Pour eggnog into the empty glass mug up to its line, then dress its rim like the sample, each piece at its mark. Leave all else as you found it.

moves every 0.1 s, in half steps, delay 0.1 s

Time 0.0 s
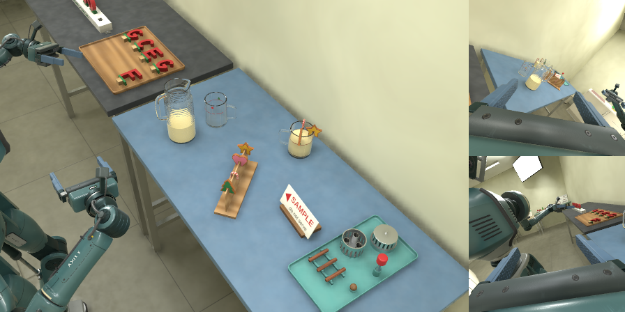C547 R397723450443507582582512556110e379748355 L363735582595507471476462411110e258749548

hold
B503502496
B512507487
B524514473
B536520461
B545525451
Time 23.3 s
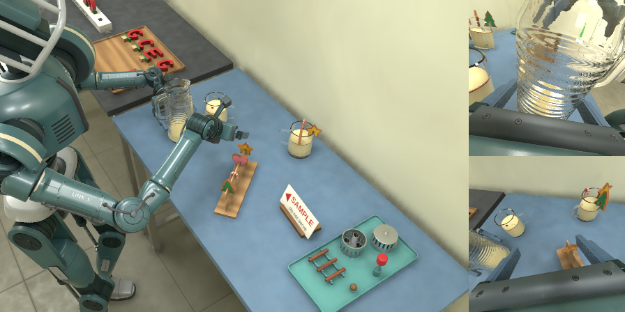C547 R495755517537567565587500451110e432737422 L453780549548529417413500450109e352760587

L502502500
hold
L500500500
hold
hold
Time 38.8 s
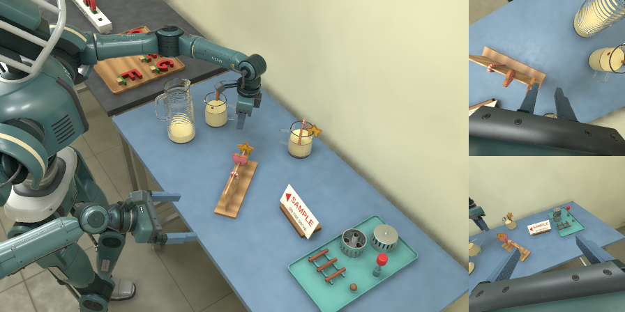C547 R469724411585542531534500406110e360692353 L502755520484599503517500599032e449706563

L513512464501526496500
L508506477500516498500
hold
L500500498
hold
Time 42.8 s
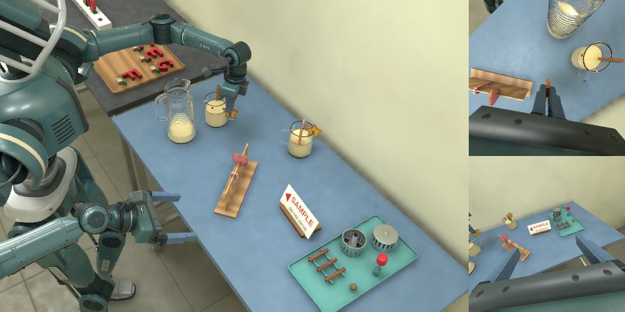C547 R469724411585542531535500406110e360692353 L493753536487599505533500594006e441706584

L451502597500498500500
L451508595502498500500
L455514590502498500500
L462514577500498500500
L474512555500498502500
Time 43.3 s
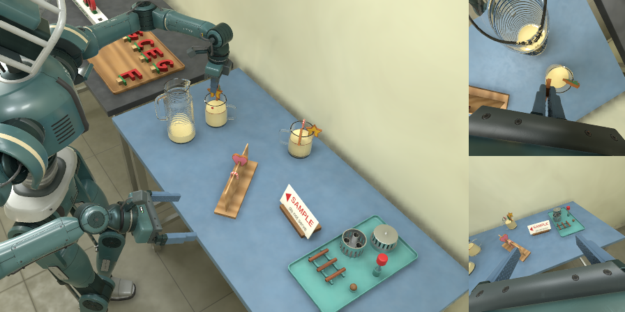C547 R469724411585542531535500406110e360692353 L480753562487599504531500595006e424706604

L485508533
L494504515
hold
hold
hold
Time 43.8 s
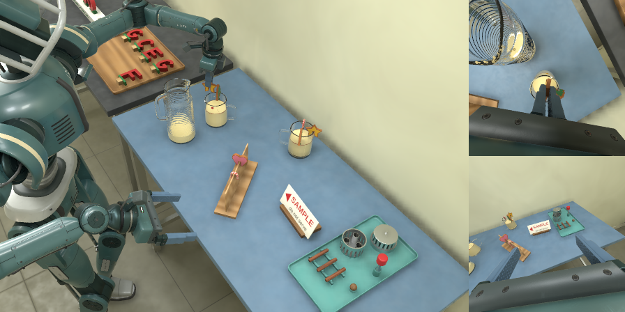C547 R469724411585542531534500406110e360692353 L476756573487599504530500595006e417706608

L500500500
hold
hold
L493506502
L484514504
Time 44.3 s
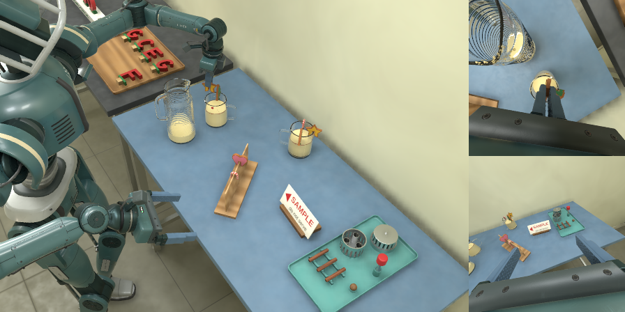C547 R469724411585542531534500406110e360692353 L475756573486599504530500595006e417706608

L478526505
L476532506
L483532504
L494528500
L500526500
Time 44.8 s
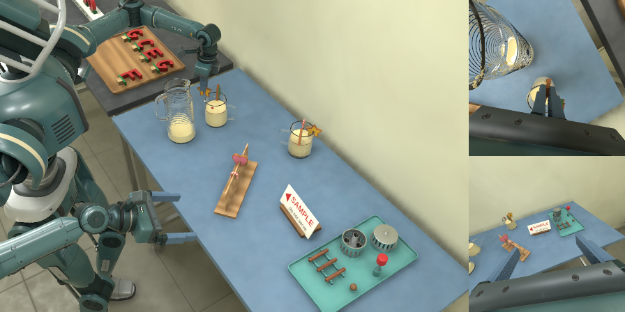C547 R469724411585542531535500406110e360692353 L471762574487599504530500595006e413707611

L500524500
L500524500
L500520502
L500512500
L498504500
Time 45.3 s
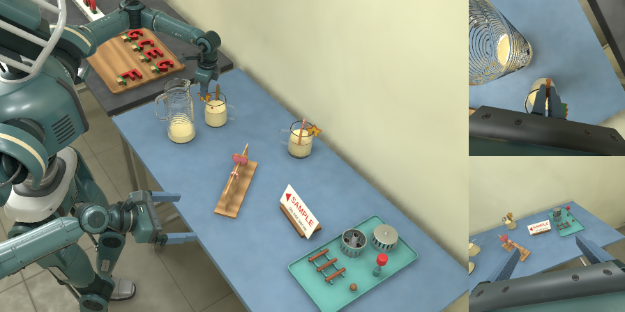C547 R469724411585542531534500406110e360692353 L471768574487599504530500595006e413709611

hold
hold
L500498500500500500516
hold
hold
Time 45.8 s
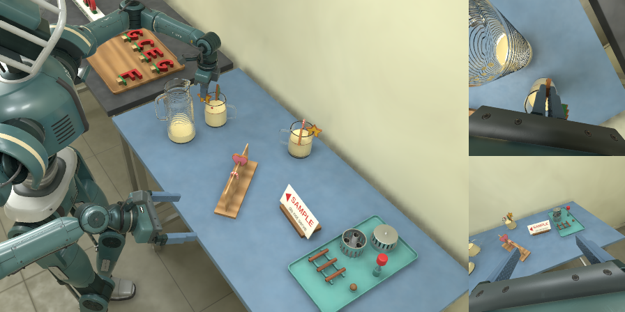C547 R469724411585542531534500406110e360692353 L471769574487599504530500595008e413709611

L500500500
L500498500
L500488500
L500474500500500500511
L501452496
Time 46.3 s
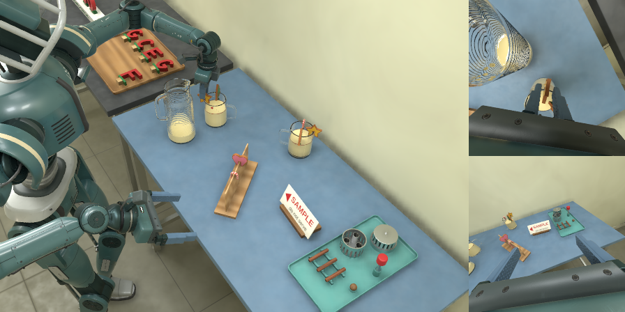C547 R469724411585542531534500406110e360692353 L471768574487599504530500595022e413709611

L503436488
L513444456e531484483
Re500506500 L524462421500502500500e554490466
L531478401e567498453
L532486397500502500500
